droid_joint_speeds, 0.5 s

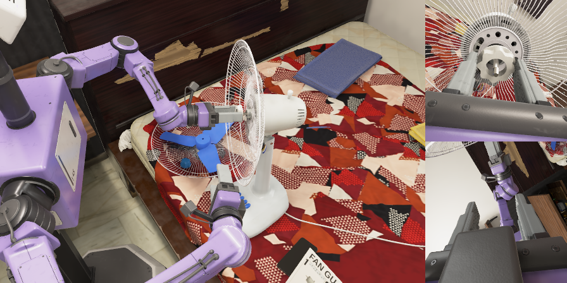R joints 108 70 67 102 13 -66 36, 500 -158 563, 3 98 -21, -32 -19 -93, 56. L joints 66 53 93 124 -38 86 91, 592 157 472, 99 2 -15, 8 -91 40, 53. Torso joints 757. Base. Camera 453 -767 1361, 4 68 -73, 99 -13 -6

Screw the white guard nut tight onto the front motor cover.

[0.00, 0.00, 0.00, 0.00, 0.00, 0.00, 0.00, 0.40, 0.00, -0.03, 0.00, -0.09, 0.03, -0.08, 0.04, 0.47, 0.000, 0.000, 0.000, 0.000]
